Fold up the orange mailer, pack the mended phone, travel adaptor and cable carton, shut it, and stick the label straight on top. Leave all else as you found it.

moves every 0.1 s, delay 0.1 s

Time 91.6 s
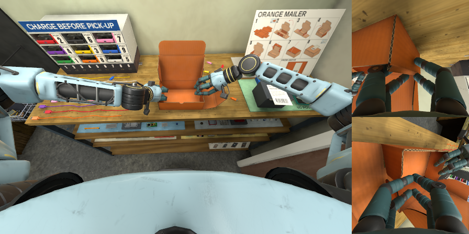C561 R526608347427568508432428486000t517500628i519510633m481508633r481498630e611560282 L480609346526567570406500535014t518515629i519484630m481490628r481514628e398542291

Li500504499
Rr500507497 Lt500501500
Rm500487494
Rm500486494 Lt500500501
Rt501505497i500477488m500477488r500516491 L501506501t500496499i500510497m500506498r500491499
Rt501512492i500467479m500467479r500526482 L501502501
Rt501514491i500464476m500464476r500529479 L501500501i500510496r500491498
L501498501t500497499i500512495m500504498r500490497
Rm500464475r500527480 L502497501t500497499i500513495r500489497
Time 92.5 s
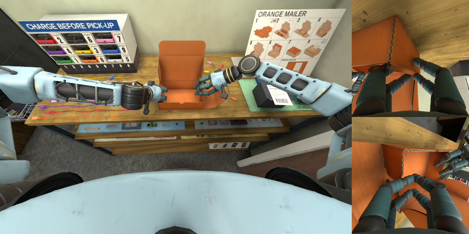C561 R526608347427568508432428486000t518501627i519509632m481508633r481499630e611560282 L480608346526567569406500534012t518512628i519484630m481494627r481514628e397542291

L501497500i500514494m500504498r500488495
Lt500496498i500516493m500504498r500487495
L501499499i500517492m500504498r500486494
Lt500495498i500518492m500504499r500485494
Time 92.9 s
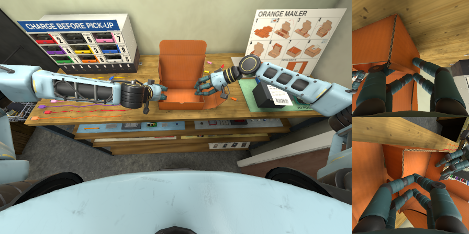C561 R526608346427568508432428486000t518502627i519509632m481509633r481500629e612559281 L480607346526568569406500535010t518511628i519485630m481498625r481513628e397541290

Lt500495498i500519491m500504498r500484493
Li500521490m500504498r500483492
Lt500494497i500522489m500505497r500481491
L501500499t500496498i500515494m500503498r500487495
L501498498500498501500t500499500i500503499m500501500r500497499
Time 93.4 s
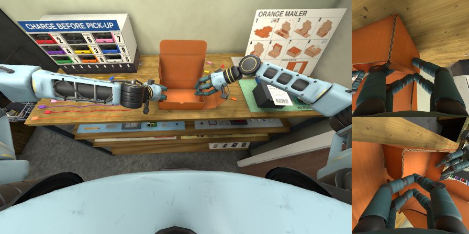C561 R526608346427568508432428486000t518502627i519509632m481509633r481500629e612559281 L480607346526568569406501534009t519510628i519485630m481500624r481513628e397541290

L501497498499493501500t500502500i500498500m500498501r500502500
L502497497498486501500t500504500i500496500m500496501r500504500
L502497496497481501500t500507501i500494500m500489503r500507501e521496515
L502499496494479501500t500514502i500489500m500480505r500511502
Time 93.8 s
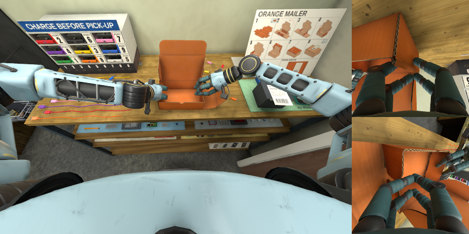C561 R526608346427568508432428486000t518501627i519509632m481509633r481500629e612559281 L480607346520568570404500528016t519513628i519481631m481499624r481514629e399541292

L502502497490480502500t500515502i500488500m500479505r500510502
L501508497483483502500t500513502i500489500m500483504r500508502
L500512498478486502500t500499501i500497500m500500502r500497501
L499515498474492501500t500496500i500499500m500502501r500496500
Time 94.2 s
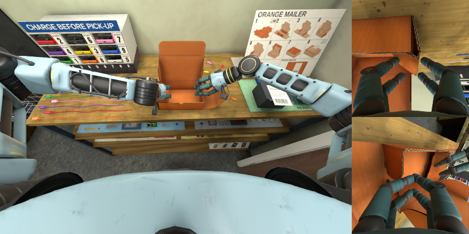C561 R526608346427568508432428486000t518501627i519509632m481509633r481500629e611560281 L480608344503576565400500505044t519530631i519469630m481478630r481525631e407540297

L498516498474496500500t500495500i500500501r500495500
L498514499476499499500t500495500m500504501r500495500
L498511499481500499500t500495500r500495500
Lt500495500m500499500r500495500
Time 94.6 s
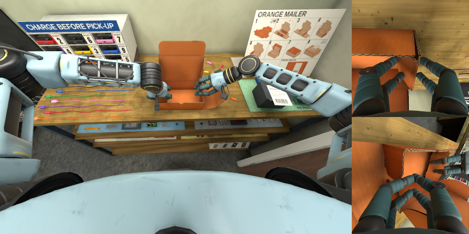C561 R526608346427568508432428486000t518501627i519509632m481509633r481500629e611560281 L479613343499591541400500497041t519525631i519467631m481480631r481520631e410542299

L499503500494500500500t500495500r500495500
L499501500498500500500t500495500r500495500
Lt500495500r500495500
Lt500495500r500495500
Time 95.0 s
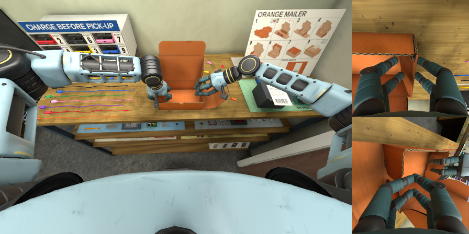C561 R526608346427568508432428486000t518501627i519509632m481509633r481500629e611560281 L479614343499595531400500498034t519518631i519468631m481479631r481514631e411543299

L500501500t500495500r500501500
Lt500495500r500501500
Lt500499500i500502500r500497499
Lt500492496i500516496m500515495r500484493
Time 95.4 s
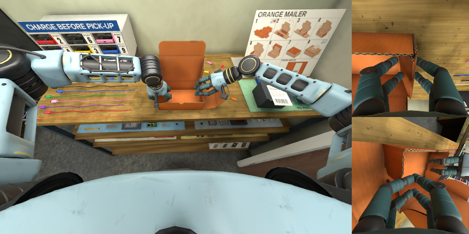C561 R526608346427568508432428486000t518501627i519509632m481509633r481500629e611560281 L479615343499595531400500498029t519513631i519468631m481478631r481514631e411543299

Lt500484492i500528491m500527489r500473486
Lt500480489i500533487m500533484r500469481
Li500522491m500530485
Lr500473484
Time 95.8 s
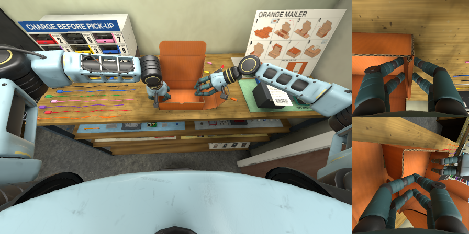C561 R526608346427568508432428486000t518501627i519509632m481509633r481500629e612560281 L479615343499595531400500498011t519508629i519481629m481483630r481507629e411543299

Lt500485492r500474484
Lm500528484
hold
L503500500500500503500
L504500500500500508500
L504500500500500513500
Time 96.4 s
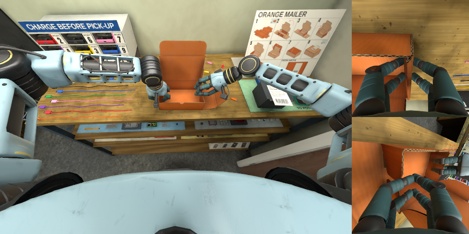C561 R526608346427568508432428486000t518501627i519509632m481509633r481500629e612560281 L479615343498595531400499498010t519508628i519482629m481484630r481507629e411543299

L505500500500500516500
L505500499500500517500e533492510
L505500499500500518500
L505500500500500518500
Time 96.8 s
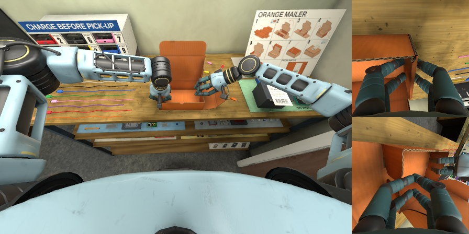C561 R526608346427568508432428486000t518501627i519509632m481509633r481500629e612560281 L479615343483594530401483497008t519507628i519483628m481485629r481508629e420541302

L505500500499500518500t500486493m500525487r500472482
L505500500499501517500
L505500499499501515500
L504500499500501511500
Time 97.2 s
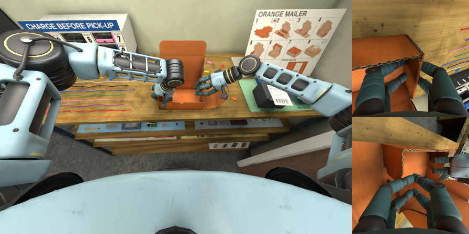C561 R526608346427568508432428486000t518501627i519509632m481509633r481500629e612559281 L479615343465589530407464497007t519507628i519484627m481487628r481509630e431540305

Li500517493m500522488
hold
Li500516494m500520489r500470480
hold
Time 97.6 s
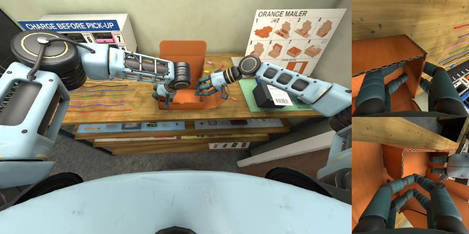C561 R526608346427568508432428486000t518501627i519509632m481509633r481500629e612559281 L479615343457585530410456497006t519507629i519484627m481489628r481510631e435540305

Lr500469479
L503500499t500491496i500511497m500514494r500478488
L505499499500501498500t500498499i500502499m500503499r500495498
L505497499501502493500t500501500i500499500m500498500r500501500
L503494500507503486500t500503499i500496500m500496500r500503499
L501490500513505479500t500508499i500492501m500492500r500507499
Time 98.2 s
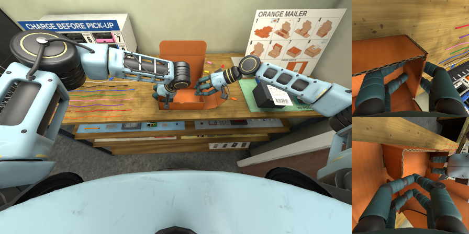C561 R526608346427568508432428486000t518501627i519509632m481509633r481500629e612559281 L480615343459586530409458497010t519509630i519483627m481488628r481513632e434540305

L499485501519508475500t500517500i500481503m500485502r500515499
L497482502522511475500t500505502i500492504m500499503r500501500
L496482502524517478500t500504502i500496503m500500502r500500499
L497485503523522482500t500502501i500499501r500499500e448499477
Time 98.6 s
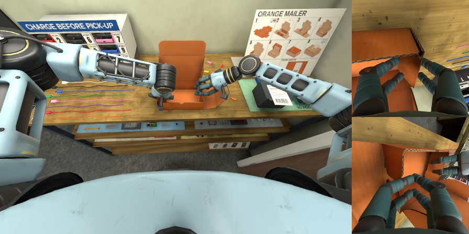C561 R526608346427568508432428486000t518501627i519509632m481509633r481500629e611559281 L480611344485586549402483499037t519523630i519469630m481478630r481523631e418538302

L498491503520527487500m500504500r500502500e453502476
L498497502516526491500m500504500e460505477
L499500501510521495500m500504500
L499501500505513498500m500504500
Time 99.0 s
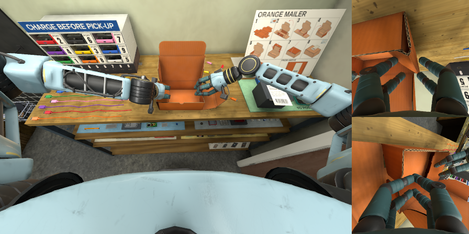C561 R526608346427568508432428486000t518501627i519509632m481509633r481500629e611560281 L480607346515572568403498524041t519524631i519468631m481483631r481522631e403538294

Li500501500m500504500
L500501500i500501500m500504500
L500501500500501501500i500501500m500504500
L500502500499500504500m500504500
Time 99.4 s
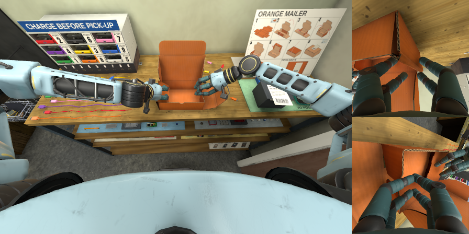C561 R526608346427568508432428486000t518501627i519509632m481509633r481500629e611559281 L480606346525568569406498535041t519525631i519467631m481487631r481523631e399539291

L501503500499500509500m500504500
L502505500499500513500i500501500m500504500
L503509500500500513500i500501500m500504500
L503511500500500512500m500504500
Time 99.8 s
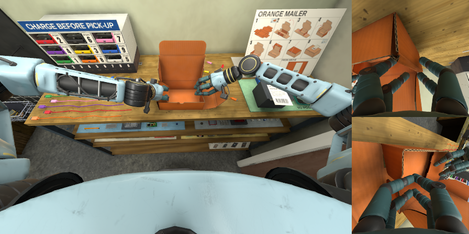C561 R526608346427568508432428486000t518501627i519509632m481509633r481500629e611559281 L480607346519571568407492535042t519525631i519467631m481492631r481523631e402537293

L502512499500500510500t500494499i500509499m500507497r500491498
L502513499499500509500
L502509499499500508500t500495499
L503509499499501507500
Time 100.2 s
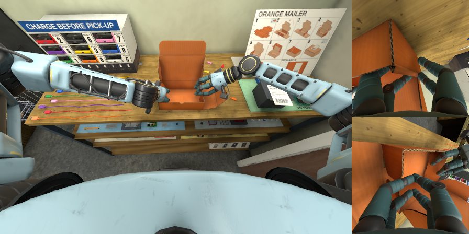C561 R526608346427568508432428486000t518502627i519509632m481509633r481500629e611560281 L481610346510572569408480535033t519520631i519471631m481498629r481523631e408537297

Li500504499
hold
hold
Lr500489498
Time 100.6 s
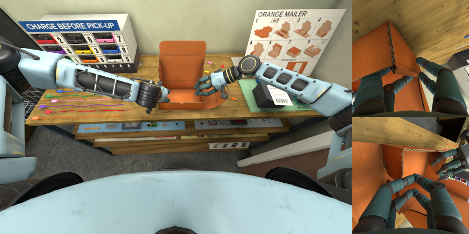C561 R526608346427568508432428486000t518502627i519510632m481509633r481500629e611560282 L481610346506573568410475535028t519519630i519474630m481499628r481524631e411536299

hold
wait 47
L500501499500501495500
R500506498 L498496499500501488500
R500498498 L497493499500501480500
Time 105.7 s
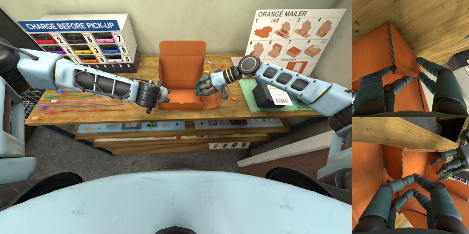C561 R526608346427568508432428486000t518502627i519509632m481509633r481500629e611560282 L481610346508573568409477535028t519519630i519475630m481499628r481524630e410536298

R498489496500502500500 L495492500500501475500e462512477
R489483487500509495500 L494492499501501472500e460514473
R478481477500517489500 L494492498501500472500t500497499i500505499m500503499r500491498e462516472
R463486473499521485500 L494495497501500480500t500496499i500507499m500504499r500492498e474515479
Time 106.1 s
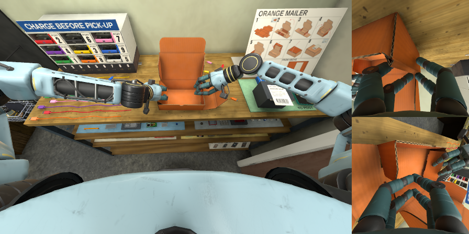C562 R524605343430570511429431490000t518500627i519509632m481508633r481499629e612558280 L480607345528567568406503535028t519518630i519474630m481499628r481517630e398539290

R453494477497520485500 Lt500495499i500507498m500505498r500493498
R448504489495514488500 L498500499500501496500t500495499i500508498m500506498r500492498
R448513499494507492500 Lt500494498i500509498m500508497r500491497
R452523507493503499500e458509535 Lt500493498i500510498m500509496r500490497
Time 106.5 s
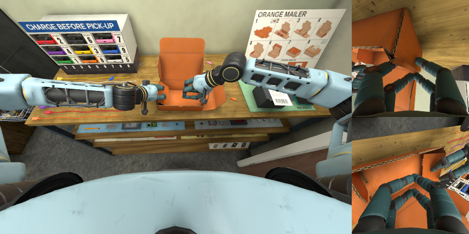C562 R509604338446581521418443508000t518500627i519509632m481508633r481499629e608552287 L479607346537563569408516535023t519516630i519477630m481501628r481513629e392544285

R457530510493500505500t501511493i500468479m500468478r500523483e465515525 Lt500492498i500511497m500511495r500488496
R465533508493500510500t501504497i500477487m500476486r500515490 Lt500491497i500513496m500512494r500487495
R472530506494500512500t500498500i500487494m500486493r500505496 Lt500491497i500515496m500513493r500485494
R481525505496499511500t500495502i500494497m500493497r500500499 Lt500490497i500516495m500515492r500484493
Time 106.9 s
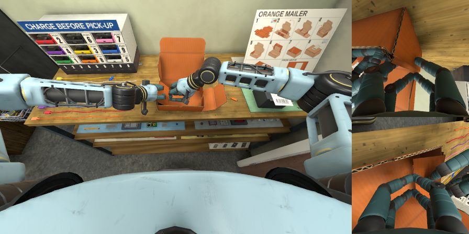C562 R495613340442580515421441513000t518498628i519508632m481508632r481498630e595556297 L479607345537563568408516535021t519514630i519478630m481502629r481513630e391543285

R489519505499499509500t500496501i500495497m500494497 Lt500489496i500517494m500516491r500482492
R495515503i500497498r500501499 Lt500486495m500517490r500481492
R496514503501500502500 Lt499484493i500514494m500518488r500479490
Lt499483492i500515494m500519487r500478489
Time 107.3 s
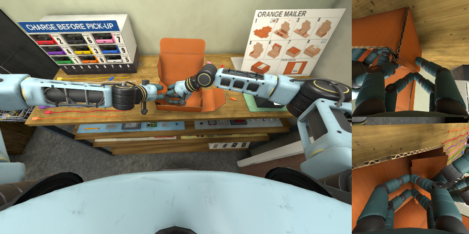C561 R491617342434574512427433514000t518493629i519506629m481507632r481495630e592562298 L478607346537563569408515535017t519516630i519483629m481502629r481513630e391544286

R497511502 Lt500482492i500516494m500520486r500477488
Lt500482492i500517493m500521485r500476487
Ri500498502 Lt500481491i500519492m500522484r500475486
R498510502 L501499499499500497500t500490496i500510496m500512493r500487494
R498508501 L500498498498500493500t499500500i500499500m500499500r500501500
